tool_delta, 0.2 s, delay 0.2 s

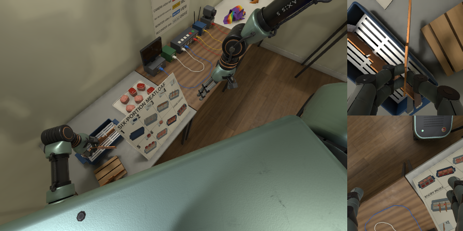R 186 486 376, 0 100 0, -94 0 -35, 126, tips 0 -75 146, 12 74 147, -12 74 147. L -411 711 180, 5 100 7, 6 6 -100, 0, tips 0 8 144, 12 -6 146, -12 -6 146. Base. Camera 818, 0 89 46, 100 0 0

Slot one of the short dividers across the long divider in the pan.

R500500500 L487432497499502535500t500476485i500521489m500519490 B500500500
